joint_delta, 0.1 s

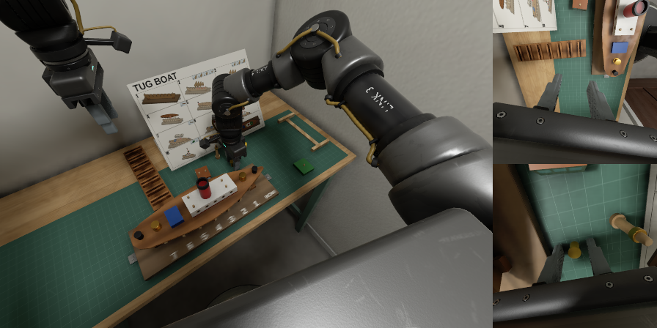R joints 97 9 -128 81 -55 12 -122, 571 -132 15, 0 0 -100, 96 27 0, 36. L joints 130 13 -117 94 -70 38 -102, 530 130 317, 1 0 -100, -100 -1 -1, 40. Torso joints 710. Base. Camera 121 -25 599, 58 -20 -79, -33 -94 0

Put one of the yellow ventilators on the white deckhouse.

R500500500499500501499464 B500500500
